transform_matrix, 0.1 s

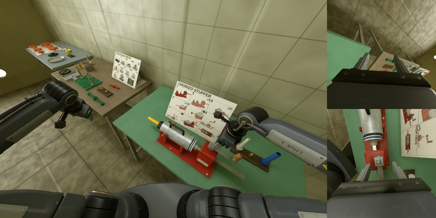R 317 -277 213, 13 15 -98, 76 -65 0, 62. L 436 394 292, 33 29 -90, 12 93 35, 72. Base. Head -2 46. Camera 52 -2 731, 69 -2 -72, -3 -100 0
right matrix: 0.637 0.760 0.130 0.317 0.745 -0.650 0.149 -0.277 0.198 0.002 -0.980 0.213; gripper: 0.062
left matrix: -0.938 0.117 0.327 0.436 0.219 0.930 0.294 0.394 -0.270 0.347 -0.898 0.292; gripper: 0.072
base: 0.000 0.000 0.000
head: -0.031 0.802

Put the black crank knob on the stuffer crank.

right matrix: 0.727 0.669 0.156 0.338 0.660 -0.743 0.111 -0.314 0.190 0.022 -0.982 0.233
left matrix: -0.938 0.117 0.327 0.436 0.219 0.930 0.294 0.394 -0.270 0.348 -0.898 0.292
